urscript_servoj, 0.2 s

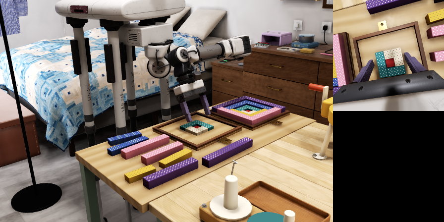R joints -38 101 76 137 98 92 -93, 601 -185 926, 43 -5 -90, -12 -99 0, 85. Torso joints 551. Camera 1337 -1129 1391, -64 68 -35, 74 68 -4
servoj([-0.6551, 1.7701, 1.3293, 2.3855, 1.7059, 1.6134, -1.6228])
rq_move(57)
set_torso([0.551])

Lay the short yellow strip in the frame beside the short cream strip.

servoj([-0.4864, 1.8021, 1.3674, 2.2665, 1.7176, 1.6174, -1.6537])
rq_move(11)
set_torso([0.550])
